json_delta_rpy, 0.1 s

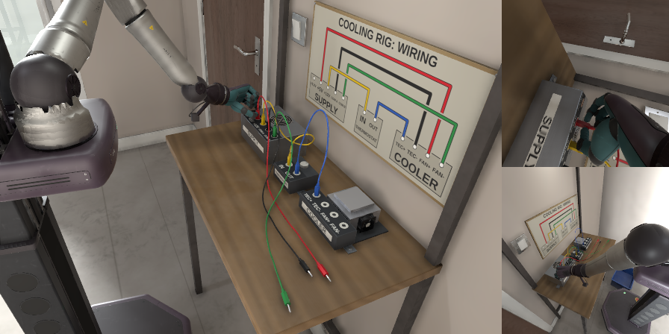R 568 290 103, 77 -38 -50, 44 90 0, 4, tips 17 33 105, 18 59 108, 7 45 63, -10 43 56, -22 42 51. Base. Camera 269 -743 660, 20 79 -58, 97 -25 0

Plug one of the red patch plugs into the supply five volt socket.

{"arm": {"grip": 0.14, "index": {"index_x": -0.5, "index_y": 1.7, "index_z": 0.2}, "middle": {"middle_x": 0.0, "middle_y": -1.0, "middle_z": 3.5}, "ring": {"ring_x": 0.1, "ring_y": -0.5, "ring_z": 1.7}, "little": {"little_x": -0.2, "little_y": -0.5, "little_z": 1.4}}}
